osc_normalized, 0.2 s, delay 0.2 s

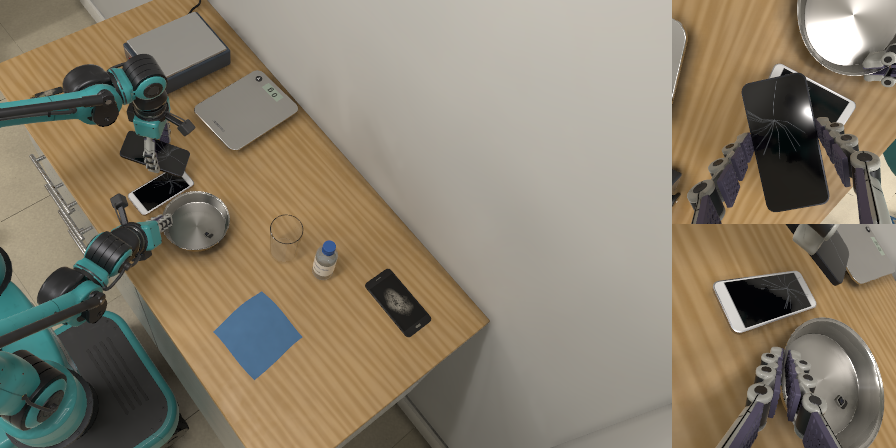R 424 19 40, 59 38 -71, 75 -57 32, 5. L 495 139 107, 1 2 -100, -74 -67 -2, 69. Camera 175 -639 1330, 38 29 -88, 78 -61 13

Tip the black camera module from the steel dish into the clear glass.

[0.000, 0.000, 0.000, 0.000, 0.000, 0.000, 1.00, -0.021, 0.106, -0.067, -0.036, -0.062, 0.199, -0.02]
